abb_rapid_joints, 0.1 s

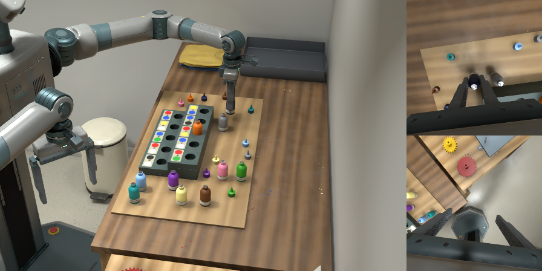R joints 103 56 -79 129 -70 102 -71, 440 -264 248, 0 0 -100, -54 -84 0, 128. L joints 74 68 -70 88 84 -95 32, 589 553 82, 0 0 -100, 24 -97 0, 33. Torso joints 644. Base. Camera 1209 -1159 1211, -32 75 -57, 92 40 0
T_ROB_R: MoveAbsJ [103.5,55.8,-78.9,129.3,-69.9,102.0,-71.2], vmax, fine, tool0;
T_ROB_R: g_MoveTo 128.0;
T_ROB_L: MoveAbsJ [74.4,68.0,-70.3,87.5,83.7,-94.6,32.4], vmax, fine, tool0;
T_ROB_L: g_MoveTo 32.7;
Set_torso [643.6];
Set_base [0.0,0.0,0.0];

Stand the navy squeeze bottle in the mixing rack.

T_ROB_L: MoveAbsJ [77.5,68.2,-68.4,94.5,85.8,-100.1,39.2], vmax, fine, tool0;
T_ROB_L: g_MoveTo 30.5;
Set_base [0.1,0.0,0.0];
